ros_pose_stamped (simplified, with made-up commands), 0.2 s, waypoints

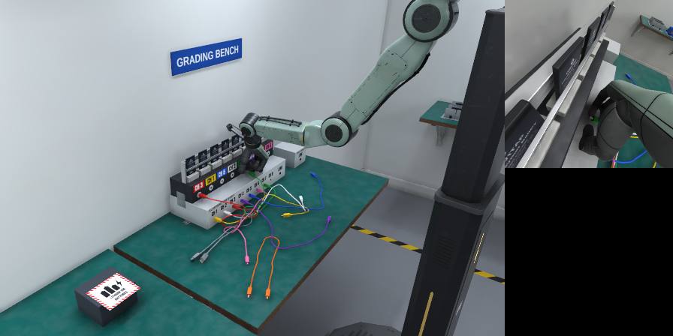R 686 25 96, 20 28 -94, 3 -96 -28, 11, tips 21 35 128, 24 77 132, 9 53 80, -13 50 71. Base. Camera -300 1133 860, 58 -68 -45, -75 -66 2
pose: {position: {x: 0.6857, y: 0.0254, z: 0.0957}, orientation: {x: -0.985, y: -0.001, z: -0.100, w: 0.141}}
gripper: {position: 0.0108}
thumb: {thumb_x: 0.0205, thumb_y: 0.0353, thumb_z: 0.1280}
index: {index_x: 0.0238, index_y: 0.0773, index_z: 0.1315}
middle: {middle_x: 0.0085, middle_y: 0.0529, middle_z: 0.0796}
ring: {ring_x: -0.0133, ring_y: 0.0497, ring_z: 0.0709}
base: {forward: 0.0000, left: 0.0000, turn_left: 0.000}

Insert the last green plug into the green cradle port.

pose: {position: {x: 0.6848, y: 0.0252, z: 0.0955}, orientation: {x: -0.985, y: -0.001, z: -0.101, w: 0.137}}
gripper: {position: 0.0113}
thumb: {thumb_x: 0.0215, thumb_y: 0.0353, thumb_z: 0.1290}
index: {index_x: 0.0228, index_y: 0.0773, index_z: 0.1305}
middle: {middle_x: 0.0075, middle_y: 0.0529, middle_z: 0.0866}
ring: {ring_x: -0.0133, ring_y: 0.0487, ring_z: 0.0779}
base: {forward: -0.0001, left: 0.0000, turn_left: -0.001}
